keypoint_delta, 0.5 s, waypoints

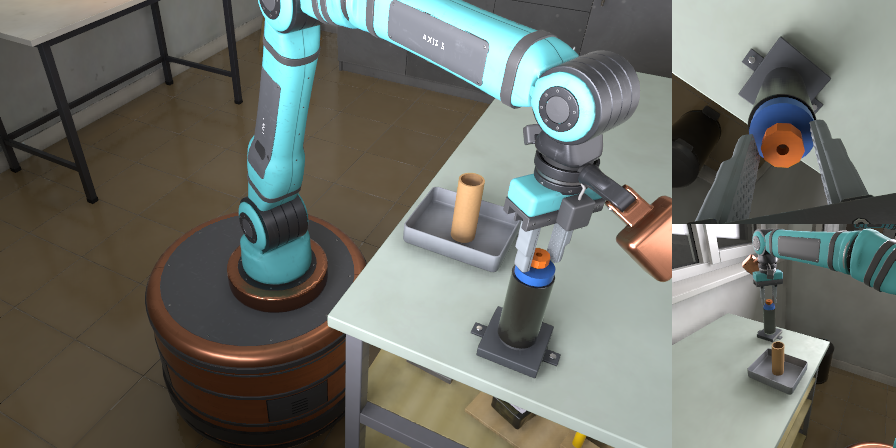R 260 512 579, -1 100 0, 93 0 37, 39. Camera 686, 0 62 78, 100 1 0

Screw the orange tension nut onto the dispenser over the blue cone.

R499500501560500463440500536
